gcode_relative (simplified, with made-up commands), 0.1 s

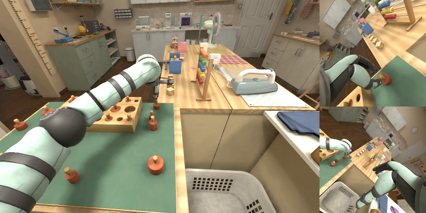R 464 -100 434, 0 0 -100, 100 0 0, 81, tips 13 -10 103, 18 89 104, 3 90 105. L 754 107 78, 0 0 -100, -99 -10 0, 23, tips 13 -22 105, 20 -57 105, 6 -57 106. Base. Head 7 20. Camera 238 12 411, 79 12 -60, 12 -99 -4

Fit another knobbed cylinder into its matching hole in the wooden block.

T2 G91 G1 X0.2 Y0.0 Z-10.6 A0.0 B0.0 C0.0 S12.3
